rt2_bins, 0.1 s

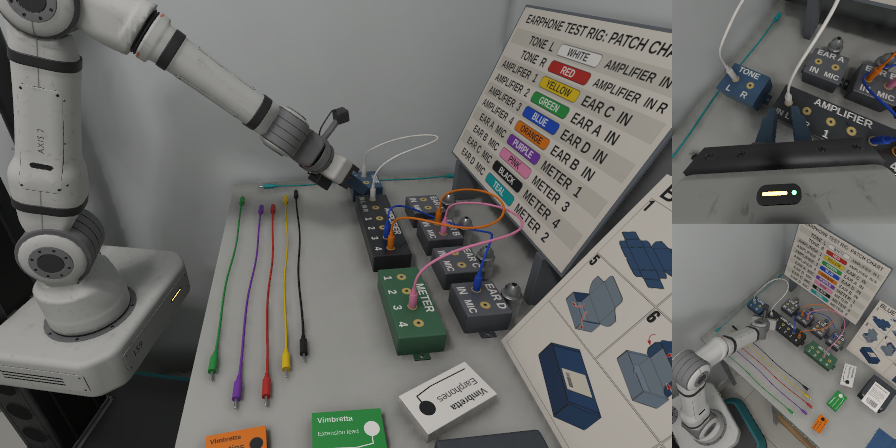R 558 257 881, 51 51 -69, 71 -70 1, 20. Camera 640 -533 1281, -14 84 -53, 99 15 -1

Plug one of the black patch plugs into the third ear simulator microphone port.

0 126 127 130 123 135 128 208
